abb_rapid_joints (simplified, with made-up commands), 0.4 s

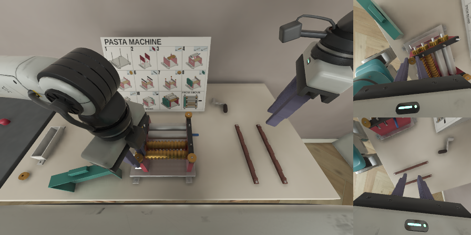R joints 126 63 -108 122 111 -95 -5, 359 -270 217, 0 -1 -100, 88 -48 0, 37. L joints 91 35 -81 138 -82 96 -5, 267 109 139, 0 0 -100, 95 -30 0, 25. Torso joints 383. Base. Head 0 53. Camera 144 0 493, 60 0 -80, 0 -100 0
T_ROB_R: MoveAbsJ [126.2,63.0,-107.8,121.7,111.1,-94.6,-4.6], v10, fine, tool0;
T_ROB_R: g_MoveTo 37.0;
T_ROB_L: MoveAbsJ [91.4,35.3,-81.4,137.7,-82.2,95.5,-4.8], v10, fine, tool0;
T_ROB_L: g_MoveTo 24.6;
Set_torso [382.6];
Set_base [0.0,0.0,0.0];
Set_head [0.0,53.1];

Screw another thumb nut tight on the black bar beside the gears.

T_ROB_R: MoveAbsJ [126.4,62.8,-107.5,121.5,111.4,-94.9,-4.7], v10, fine, tool0;
T_ROB_L: MoveAbsJ [90.1,35.1,-79.5,137.5,-82.2,97.1,-54.7], v20, fine, tool0;
T_ROB_L: g_MoveTo 0.4;
Set_torso [380.8];
Set_base [-0.1,0.0,0.0];
Set_head [-0.1,53.1];
